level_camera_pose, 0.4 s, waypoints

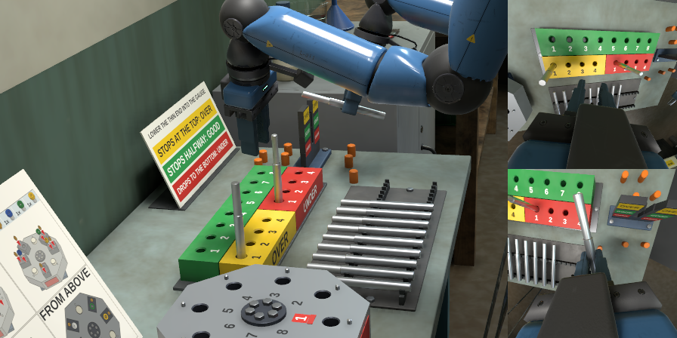R 148 520 1587, -34 94 -6, 0 6 100, 14. L -34 473 1297, 0 97 26, 46 -23 86, 28. Base. Camera 681, -3 37 93, 100 8 0
R537630647466594494500506600014 L491618574500597526546477586028 B500500500

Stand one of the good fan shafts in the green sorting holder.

R533631633448584485479504598000 L501614595525589539547454575028
